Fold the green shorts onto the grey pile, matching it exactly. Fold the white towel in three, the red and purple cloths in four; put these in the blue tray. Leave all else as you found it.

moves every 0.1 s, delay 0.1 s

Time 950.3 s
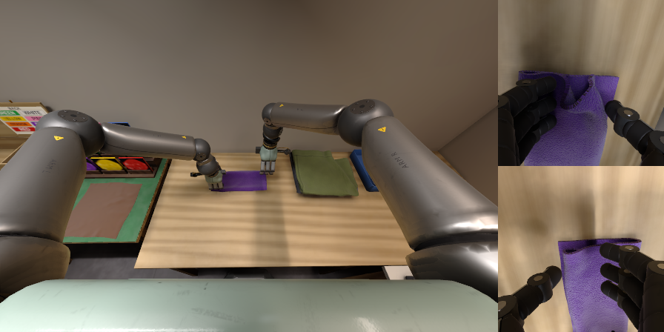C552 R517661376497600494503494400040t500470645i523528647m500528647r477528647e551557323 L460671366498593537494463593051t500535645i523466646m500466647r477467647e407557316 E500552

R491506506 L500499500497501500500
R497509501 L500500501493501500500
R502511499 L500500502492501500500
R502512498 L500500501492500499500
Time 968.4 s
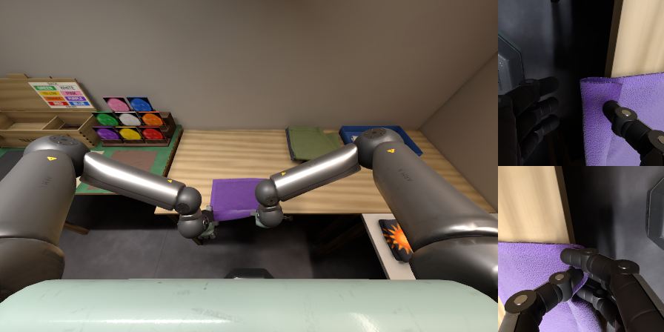C552 R514671319499594534493534406000t500493643i523490640m500512649r477500645e575570319 L459673311500594535501465594045t500532645i523469647m500469646r477470647e397568309 E500552

hold
hold
L500499499
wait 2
L500490503499500501500
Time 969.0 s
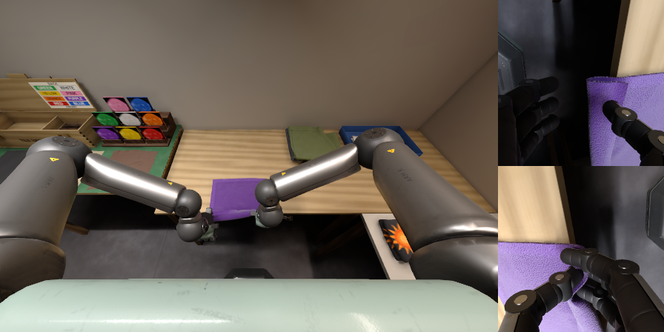C552 R514671319499594534493534406000t500493643i523490640m500512649r477500645e575570319 L459673309500594535500465594045t500532645i523469647m500469646r477470647e397568309 E500552

L500481507498499501500
L501478508497499500500
L501480508497500500500
L501487514497500500500
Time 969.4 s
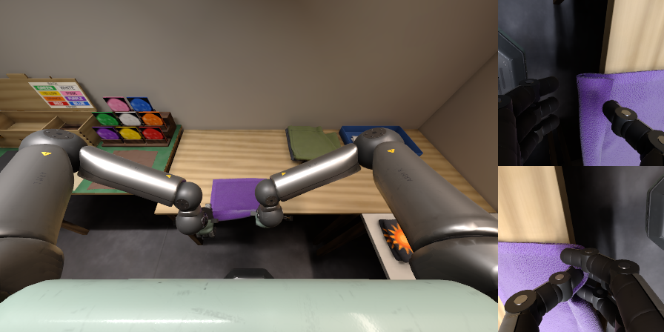C552 R514672319499594534493534406000t500493643i523490640m500512649r477500645e575570319 L459665312500595532500468595045t500532645i523469647m500469646r477470647e396561310 E500552

L501495521496500500500
L502499524495500500500e499490500
L503499524495500500500
L503499524496500500500
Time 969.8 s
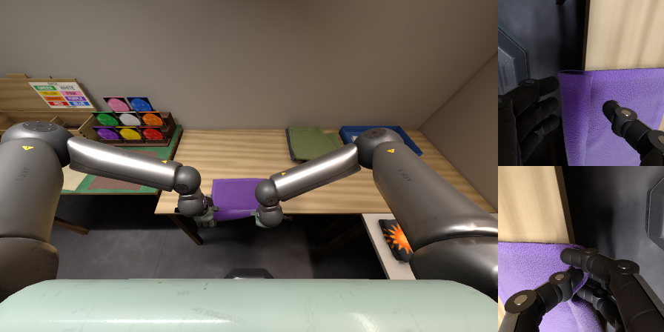C552 R514672319499594534493534406000t500493643i523490640m500512649r477500645e576570319 L459664322500597525500475597045t500532645i523469647m500469646r477470647e396557311 E500552

L502499523496500500500
L502499523495500500500
L503499523495500500500
L503499524496500500500
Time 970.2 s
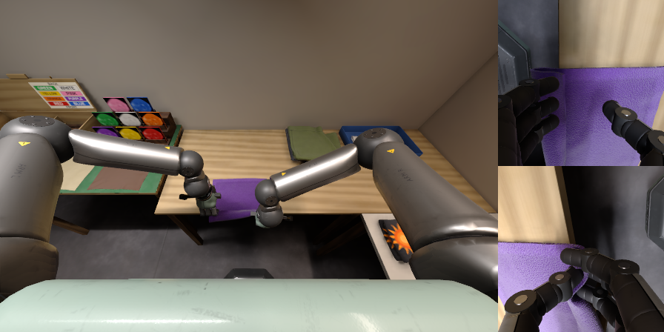C552 R514672319499594534493534406000t500493643i523490640m500512649r477500645e575570319 L460664332500598518500482598045t500532645i523469647m500469646r477470647e397556312 E500552

L502500523496500500500
L502504516496500500500
L502508509496500500500
L502510507496500500500
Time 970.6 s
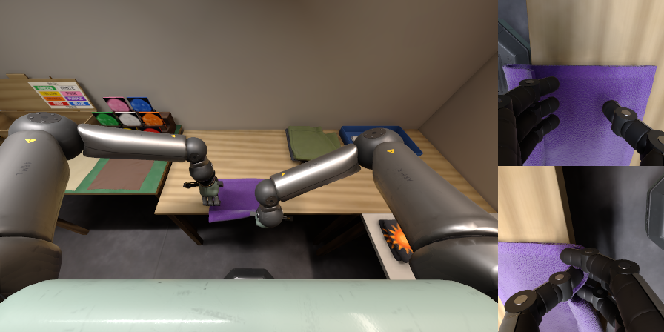C552 R514672319499594534493534406000t500493643i523490640m500512649r477500645e575570319 L461665340500599512500488599045t500532645i523469647m500469646r477470647e400557313 E500552

L501510507496500500500
L501510506495499501500
L502510506495500501500
L502510507496500500500
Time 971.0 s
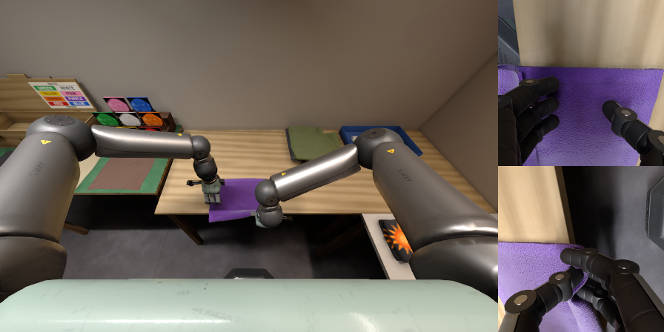C552 R514672319499594534493534406000t500493643i523490640m500512649r477500645e575570319 L461670344499600504500496600045t500532645i523469647m500469646r477470647e405559315 E500552

L502510506496500500500
L501506503
hold
hold
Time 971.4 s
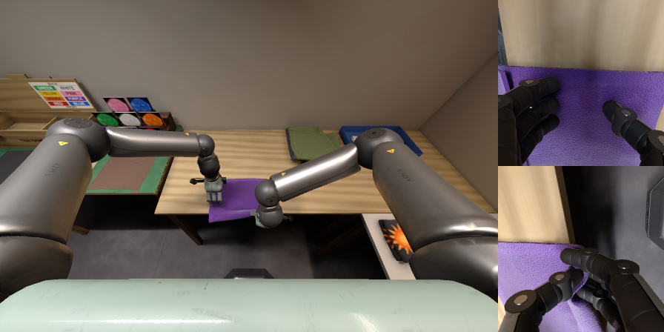C552 R514672319499594534493534406000t500493643i523490640m500512649r477500645e575570319 L462673346500600500500500600045t500532645i523469647m500469646r477470647e408561316 E500552

hold
hold
L500500500
L500501500
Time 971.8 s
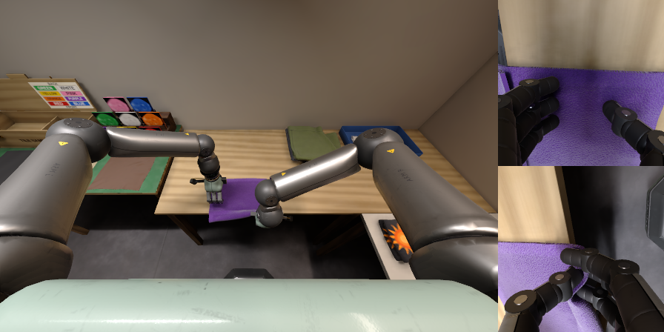C552 R514672319499594534493534406000t500493643i523490640m500512649r477500645e575570319 L462673346500600500500500600045t500532645i523469647m500469646r477470647e408561316 E500552

L500502499
hold
L500501498
L501501499
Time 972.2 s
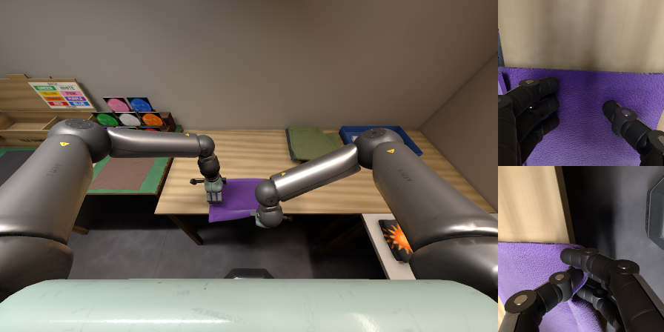C552 R514672319499594534493534406000t500493643i523490640m500512649r477500645e575570319 L462674346500600500500500600045t500532645i523469647m500469646r477470647e408562316 E500552

L500501499
L500501499
L500501499
L501501499
